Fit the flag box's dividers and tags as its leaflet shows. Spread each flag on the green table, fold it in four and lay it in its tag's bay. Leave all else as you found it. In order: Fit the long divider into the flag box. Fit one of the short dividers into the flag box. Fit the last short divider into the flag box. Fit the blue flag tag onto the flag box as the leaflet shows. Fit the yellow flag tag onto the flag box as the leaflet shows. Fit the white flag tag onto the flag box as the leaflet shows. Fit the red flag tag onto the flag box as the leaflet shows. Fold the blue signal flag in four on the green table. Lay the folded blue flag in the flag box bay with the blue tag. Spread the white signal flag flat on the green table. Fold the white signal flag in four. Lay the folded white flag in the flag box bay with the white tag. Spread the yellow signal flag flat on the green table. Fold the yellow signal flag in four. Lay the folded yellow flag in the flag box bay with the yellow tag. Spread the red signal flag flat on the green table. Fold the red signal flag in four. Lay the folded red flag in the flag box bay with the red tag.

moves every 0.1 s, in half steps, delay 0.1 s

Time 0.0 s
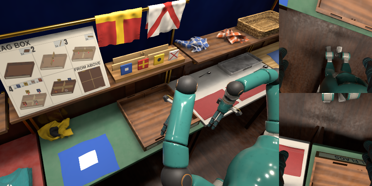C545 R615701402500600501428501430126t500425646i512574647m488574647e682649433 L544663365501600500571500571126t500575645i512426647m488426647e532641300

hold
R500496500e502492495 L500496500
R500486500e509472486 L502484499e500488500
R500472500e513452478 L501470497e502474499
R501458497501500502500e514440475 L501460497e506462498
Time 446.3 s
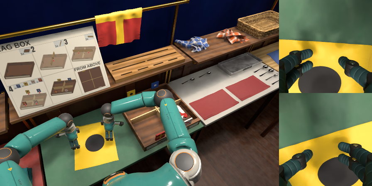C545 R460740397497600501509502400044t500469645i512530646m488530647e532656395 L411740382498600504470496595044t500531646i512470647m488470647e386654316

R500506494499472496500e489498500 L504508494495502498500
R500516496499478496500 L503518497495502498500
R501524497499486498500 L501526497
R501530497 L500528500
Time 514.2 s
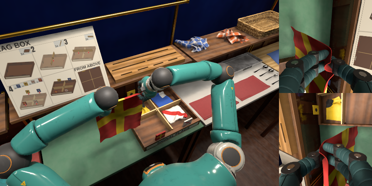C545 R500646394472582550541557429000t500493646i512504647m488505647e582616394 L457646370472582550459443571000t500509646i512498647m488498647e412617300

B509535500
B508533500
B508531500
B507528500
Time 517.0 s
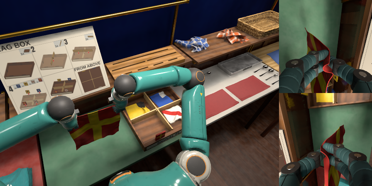C545 R479653377480591535545541421000t500493646i512504647m488505647e556618388 L436653352480591536455459579000t500509646i512498647m488498647e386619294

R536546432464500480500e498510505 L534548433464500480500e491514499
R536546432464500480500 L534548433464500480500e492516501
R536546432465500481500 L536548432464502480500e491522504
R536548432465500481500 L536548432465502481500e491522504
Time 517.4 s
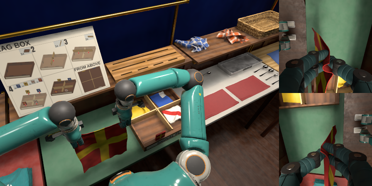C545 R487663361494599511549513414000t500493646i512504647m488505647e556621389 L444663337494599511451487586000t500509646i512498647m488498647e384623294

R533546436467500481500 L533546436467500481500
R525542454475500484500 L524542452475500486500
R515538473484500491500 L513538473484500491500
R508538486492500497500 L508538488492500495500
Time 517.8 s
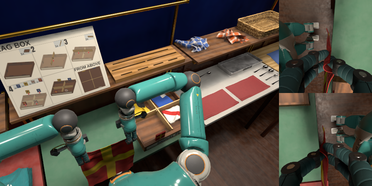C545 R493673349506599490549489413000t500493646i512504647m488505647e555626392 L450672324505599491451511587000t500509646i512498647m488498647e382628295

R503542497497500497500 L504542494
R500544500 L499544498
R500544500 L498544501
R500542500 L501542502
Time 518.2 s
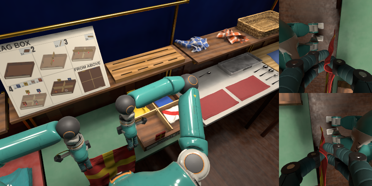C545 R494682348507599488549486414000t500493647i512503647m488505647e554631394 L451681323507599488452514586000t500509646i512498647m488498647e381633296

R500536500 L500538500
R500528500e501508504 L500530500e496510501
R500522500 L500522500e498504501
R500512500
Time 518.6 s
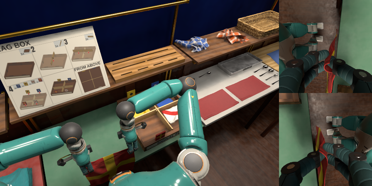C545 R494689348507599488549486414000t500493647i512503647m488505647e554634394 L451689323507599488452514586000t500509646i512498647m488498647e380636297

L500502500
hold
hold
R488516524506500504500 L486516525505500502500
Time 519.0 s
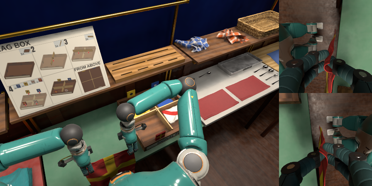C545 R494690348507599488549486414000t500493647i512503647m488505647e554634395 L451690323507599488451514586000t500509646i512498647m488498647e380636296

R474534549511500506500 L473532547511500506500
R464546563514500508500 L464544561514500509500
R462548568516500509500 L460548569514500509500
R461552571517502511500 L459552572516500509500
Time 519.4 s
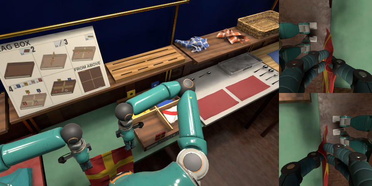C545 R488697358503600496549495413000t500493646i512504647m488505647e553640396 L445697334502600496451505587000t500509646i512498647m488498647e379642298

R460554573517500511500e495524504 L460554573517500511500e500524506
R458554574516500509500 L458554574517500511500
R458552574517500511500 L458552574519500510500
R460556573517500511500 L457556572519500510500
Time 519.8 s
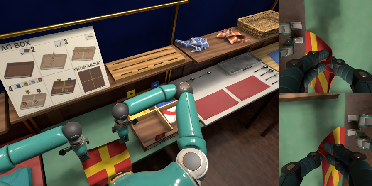C545 R479709374496600507549508413000t500493646i512504647m488505647e551646397 L436709350495600507451491587000t500509646i512498647m488498647e379648300

R462554573517500511500 L458552570516500509500
R466546561514500508500 L466544561514500508500
R472538549510500505500 L474538549510500505500
R475532542506500504500 L475534542506500504500
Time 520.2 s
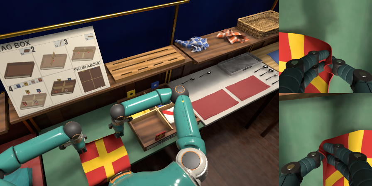C545 R471719388490598518548520415000t500493646i512504647m488505647e549652397 L428719364490598518452480585000t500509646i512498647m488498647e380654302

R477532541503500503500 L477534541503500503500
R478534543 L475532542500498500500
R476534544497500499500 L475534542497500497500
R474532544495500498500e474514499 L475532542497500497500
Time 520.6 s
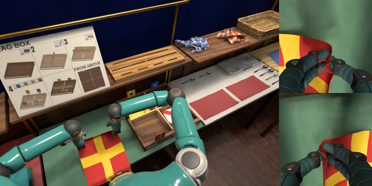C545 R466727398489598519548522415000t500493646i512504647m488505647e545657397 L423727373489598519452479585000t500509646i512498647m488498647e382659305

R476532544495502498500 L475532542497500497500
R475532542495500498500 L475534542495500498500
R476532544495500498500 L476532544495500498500e523514527
R476534544495500498500 L476534544495500498500
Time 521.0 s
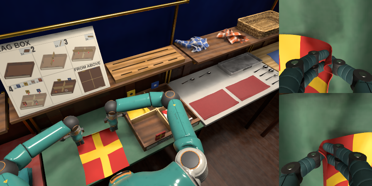C545 R461734407491599515549517414000t500493646i512504647m488505647e538661397 L417734382492599515452483586000t500509646i512498647m488498647e386663310

R478534543495500498500 L475532542495500498500
R475532542494500496500 L475536540494500496500
R475532542494500496500 L475532542494500496500
R479532540492500495500 L477532539490500495500
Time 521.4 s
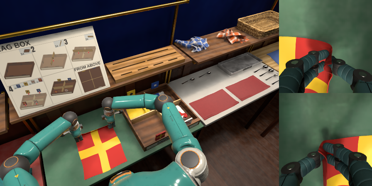C545 R456741416494599510549511414000t500493646i512504647m488505647e529667394 L412741391495599510452489587000t500509646i512498647m488498647e393668317

R482530537489500494500 L480528536487500494500
R484522530489500494500 L481524529489498494500
R487516522492500495500 L486518520492498495500
R494508513 L493510509
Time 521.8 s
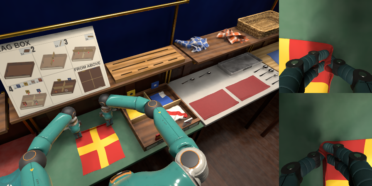C545 R452747422499600501550501413000t500493646i512504647m488505647e517672389 L409747398500600502451498587000t500509646i512498647m488498647e405673325

R500504504 L496504501498500501500
R501500502500502500500
hold
hold
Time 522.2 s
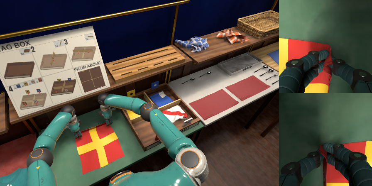C545 R452748423500600500549500413000t500493646i512504647m488505647e515672388 L408747399500600500451500587000t500509646i512498647m488498647e406673326

R500500500
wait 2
Rt500513494i500490496m500492496 Lt500488495i500509496m500510496
Rt500495502i500508503m500509503 Lt500505502i500491503m500492503
Rt500459506i500540507m500540506 Lt500540506i500456506m500456506
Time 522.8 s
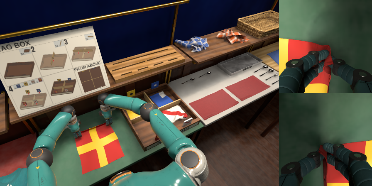C545 R452748423500600500549500413000t500493647i512504647m488507647e516672388 L408747399500600500451500587000t500510646i512497648m488497648e406673326

Rt500442503i500560503m500564501 Lt500556502i500436501m500436501
Rt500445496i500557496m500553497 Lt500554496i500447498m500446497
Rt500466492i500547488m500533493 Li500453489m500453489
Rt500483494i500524492m500514495 Lt500516496i500468488m500479494
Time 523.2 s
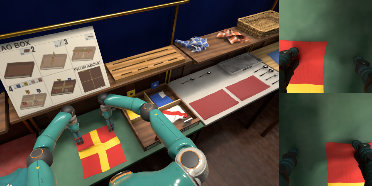C545 R452748423500600500549500413119t500432648i512568649m488567649e516672388 L408748399500600500451500587120t500569647i512433649m488432649e406673326

Rt500493497i500507497 Lt500506498i500487495m500493497
Rt500498499i500498501 Li500503501m500502500
Li500508504
Ri500498501 Li500507503
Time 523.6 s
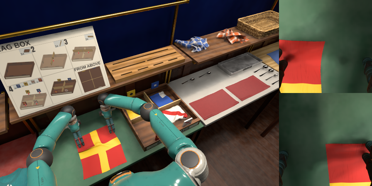C545 R452748423500600500549500413126t500425645i512575646m488573647e516672388 L408748399500600500451500587126t500575646i512422645m488425646e406673326

Lm500501500
hold
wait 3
R497500508503500501500 L495498508503500503500
R491498516508500503500 L491498516508500503500
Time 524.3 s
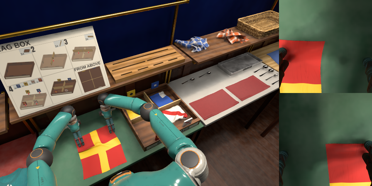C545 R451748424500600500549501413126t500425645i512574646m488574647e515672388 L408747399499600501451499587126t500575645i512426647m488426646e406673326

R486496525511500506500 L488496524510500505500
R485496527511500506500 L485496527511500506500
R485494527513500506500 L485494527512500508500
R486492525514500508500 L486492525512500508500
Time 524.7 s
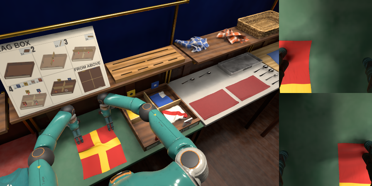C545 R448747430495599509549510413126t500425645i512574646m488574647e514672387 L405747405495599509451490587126t500575645i512426647m488426646e407673327

R488486520514500508500 L488486520514500508500
R493480516514500508500 L493480516514500508500
R495476510514500508500 L495474510514500508500
R497476508514500508500e525476516 L497474508514500508500
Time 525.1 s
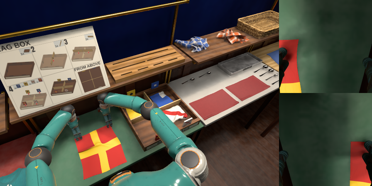C545 R446743433490598519548522415126t500425645i512574646m488574647e518670390 L403743409489598519452478585126t500575645i512426647m488426646e404670325

R495480504509500507500 L495480504510500505500
R498486501506500504500 L499488503507500502500e487486494
R500494500 L500494500503500501500
hold
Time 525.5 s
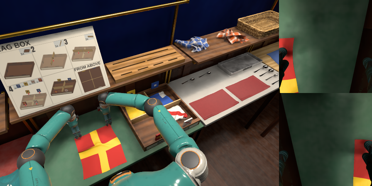C545 R445739434486596524547528416126t500425645i512574646m488574647e521666391 L402739410487596524453472584126t500575645i512426647m488426646e400668323

R500500500
hold
Rt500505500i500495500m500496500 Lt500496500i500504500m500505500
R502502493t500513500i500488500m500488500 L502502495t500488500i500512500m500513500
R503504486t500512500i500488500m500488500 L506504489t500488500i500511500m500513500
R505506481497500499500t500510500i500489500m500489500 L508506482497500499500t500490500i500510500m500512500
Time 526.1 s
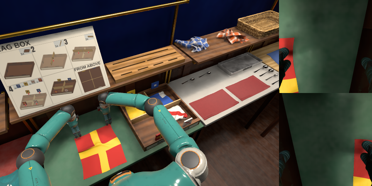C545 R446740433486596524547528416114t500434646i512565647m488565647e522666392 L402740409486596524453473584114t500567646i512435647m488436647e399668322

R507508480t500507500i500489500m500489500 L510508481t500493500i500510500m500512500
R507508478497500499500t500505500i500489500m500489500 L510508481t500494500i500511500m500512500
R507508478t500505500i500489500m500489500 L510508481499500498500t500495499i500510499m500512500
R504508477497500499500t500506500i500489500m500489500 L510508481t500494499i500510499m500512500
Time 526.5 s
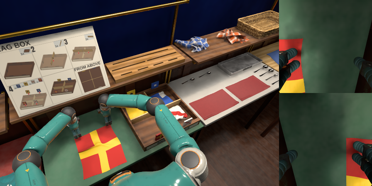C545 R447741429487597523547526416092t500443646i512552647m488552647e524667393 L404741405487596523453474584091t500557646i512447647m488450647e396668320

R505510479t500507500i500489500m500489500 L510510481497500499500t500492500i500511500m500512500
R505510481497500499500t500508500i500488500m500489500 L509510484497500499500t500491500i500513500m500512500
R504510483t500509500i500488500m500488500 L509510486497500499500t500491500i500512500m500511500
R503510490t500509500i500490500m500490500 L505510492t500491500i500511500m500505500
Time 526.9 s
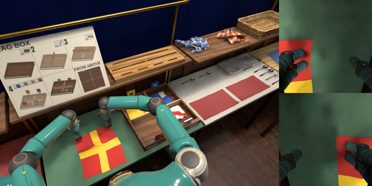C545 R448743424488597521548525416070t500451646i512538647m488538647e526667393 L406743401488597522452475584068t500548646i512461647m488465647e394668318

R501510497t500509500i500495500m500495500 L501510497t500491500i500505500m500504500
R500508500t500510500i500497500m500497500 L500508500t500489500i500504500
R498506501t500503500 L500506500t500499500
R500504500t500503499i500495499m500495499 L500504500t500496499i500506499m500505499
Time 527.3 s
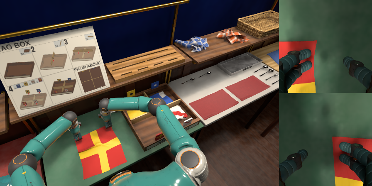C545 R448745423488597521548524415052t500463646i512531647m488531647e525668393 L407745400488597521452476585050t500536646i512468647m488470647e395669318

Rt500504500i500499500m500499500 Lt500495500i500501500m500501500
R500500500t500505500 Lt500495500m500499500
Rt500501500i500501500m500501500 Lt500499500i500500501m500499500
Rt500503499i500497499m500497499 Lt500498500i500499500m500499500
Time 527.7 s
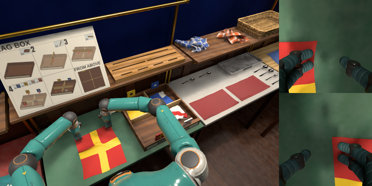C545 R448745423488597521548524415046t500467646i512530647m488530647e525669393 L407745400488597521452476585045t500533645i512470647m488471646e395670318

R501502497t500502500i500501500m500501500 L503504497
R502506495i500501500m500501500 L504506494
R504508494 L502506495
R503506497 L501504497
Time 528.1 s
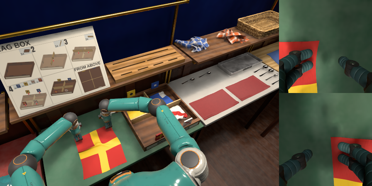C545 R449746422488597521548524416044t500469646i512530646m488530646e526669393 L407746399488597521452476585043t500531645i512470646m488471646e394670317

R500504500 L500504500
L498504501
R498502501 L498504501
R500502500 L500504500
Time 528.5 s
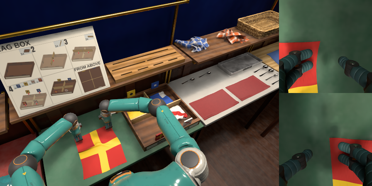C545 R449747423488597521548524415044t500469646i512530646m488530646e526669393 L407747399488597521452476585043t500531645i512470646m488471646e394670317

R500502500
R500502500 L501502502
R498504505 L498504505
R495504508 L495504508
